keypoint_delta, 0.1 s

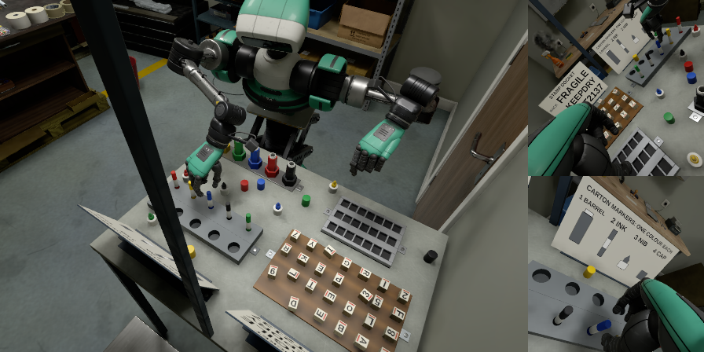R -135 667 545, -1 100 0, -71 -1 -70, 19, tips 15 23 125, 15 70 126, 7 43 74, -10 40 66, -21 39 59. L 274 576 554, 0 100 0, 76 0 64, 26, tips 15 -18 125, 15 -76 125, 7 -43 74, -10 -40 66, -21 -40 59. Base. Camera 1639, 2 75 67, 100 -3 0

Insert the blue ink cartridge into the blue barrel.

R499506500497501495507501504t499505500i500494500m500500500r500500500l501500500 L500500500496500497503500503t500500500i500500500m500500500r500500500l500500500 B500500500
